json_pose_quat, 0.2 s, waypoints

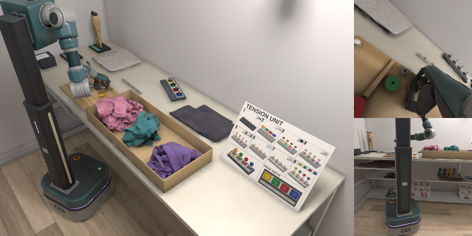R 319 -90 804, -1 0 -100, 92 -39 0, 14, tips 17 26 106, 17 67 107, 6 44 66, -10 40 59, -21 40 53. Base. Camera -909 -1329 1827, 70 39 -60, 49 -87 0
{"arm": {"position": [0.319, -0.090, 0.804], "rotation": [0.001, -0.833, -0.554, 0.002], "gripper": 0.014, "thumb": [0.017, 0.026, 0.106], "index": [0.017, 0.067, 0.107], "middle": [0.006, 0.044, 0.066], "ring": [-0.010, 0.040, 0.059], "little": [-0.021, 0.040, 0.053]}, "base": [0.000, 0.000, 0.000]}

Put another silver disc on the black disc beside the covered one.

{"arm": {"position": [0.322, -0.095, 0.828], "gripper": 0.000, "thumb": [0.018, 0.033, 0.104], "index": [0.018, 0.060, 0.105], "middle": [0.006, 0.044, 0.064], "ring": [-0.010, 0.041, 0.057], "little": [-0.021, 0.040, 0.052]}}
